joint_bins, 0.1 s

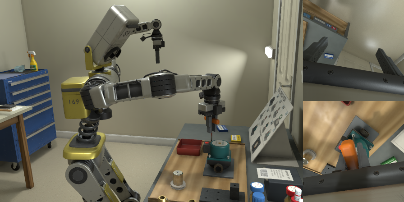R joints 103 28 -106 78 -77 83 -74, 523 -145 171, 0 0 -100, 85 53 0, 17. L joints 12 132 -1 93 132 -99 2, 311 448 404, 0 0 -100, 0 100 0, 110. Torso joints 401. Base. Camera 288 -1325 615, -1 97 -25, 100 0 -4

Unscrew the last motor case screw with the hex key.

126 128 131 128 126 130 87 0 128 128 128 128 128 128 128 255 128 128 128 128
